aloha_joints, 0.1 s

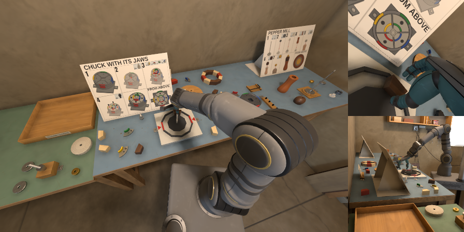R joints 6 5 38 121 -42 30 56, 440 180 907, -2 -7 -100, 99 11 -3, 45, tips 13 11 105, 18 69 105, 4 68 105. Torso joints 467. Base. Camera 13 165 1430, 59 5 -81, 8 -100 0
[0.109, 0.085, 0.667, 2.105, -0.732, 0.529, 0.969, 0.56, 0.013, 0.011, 0.105, 0.018, 0.069, 0.105, 0.004, 0.068, 0.105, 0.467, 0.000, 0.000, 0.000]

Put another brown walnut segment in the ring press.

[0.129, -0.086, 0.664, 2.052, -0.320, 0.605, 0.526, 0.55, 0.013, 0.010, 0.105, 0.018, 0.068, 0.105, 0.004, 0.068, 0.105, 0.467, 0.000, 0.000, 0.000]
